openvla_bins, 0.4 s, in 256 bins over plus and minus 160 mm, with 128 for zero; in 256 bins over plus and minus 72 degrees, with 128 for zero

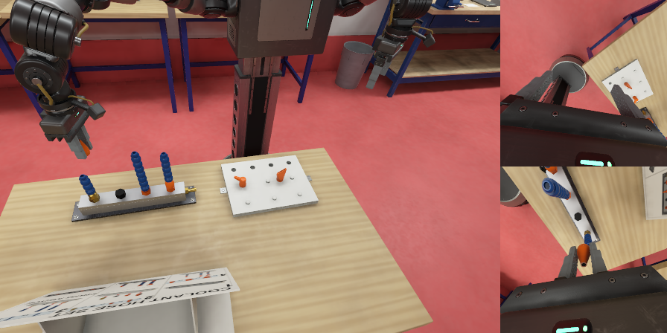R -407 -41 667, -7 69 72, -1 72 -69, 23. L 398 -279 854, -8 69 72, -60 54 -59, 110. Base. Camera 729, 8 -69 -72

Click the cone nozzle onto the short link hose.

107 155 153 128 128 128 0 128 128 128 128 128 128 255 128 128 128
